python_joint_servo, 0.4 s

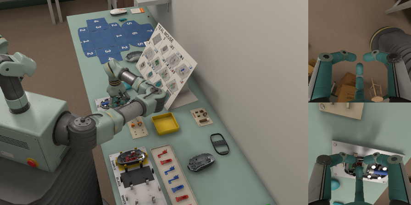R joints 76 30 -82 99 -141 114 102, 503 -130 27, 2 -3 -100, -31 95 -3, 20, tips 0 -19 133, 16 9 132, -16 8 132. L joints 113 75 -110 123 -119 107 -61, 372 383 133, 0 0 -100, 28 -96 0, 18, tips 0 17 133, 14 -9 133, -15 -9 132. Torso joints 312. Base. Camera -545 -657 1175, 68 21 -70, 31 -95 1
right.servo_j([1.324, 0.518, -1.438, 1.724, -2.467, 1.990, 1.780])
right.gripper.move(0.020)
right.move_thumb(0.000, -0.019, 0.133)
right.move_index(0.016, 0.009, 0.132)
right.move_middle(-0.016, 0.008, 0.132)
left.servo_j([1.966, 1.316, -1.915, 2.147, -2.071, 1.876, -1.073])
left.gripper.move(0.018)
left.move_thumb(0.000, 0.017, 0.133)
left.move_index(0.014, -0.009, 0.133)
left.move_middle(-0.015, -0.009, 0.132)
torso.move(0.312)
base.move(0.000, 0.000, 0.000)

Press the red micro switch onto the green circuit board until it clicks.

right.servo_j([1.323, 0.521, -1.439, 1.714, -2.465, 1.985, 1.770])
right.gripper.move(0.026)
right.move_middle(-0.022, 0.012, 0.137)
left.servo_j([1.966, 1.315, -1.915, 2.146, -2.071, 1.875, -1.072])
left.move_index(0.015, -0.009, 0.133)
left.move_middle(-0.015, -0.009, 0.133)
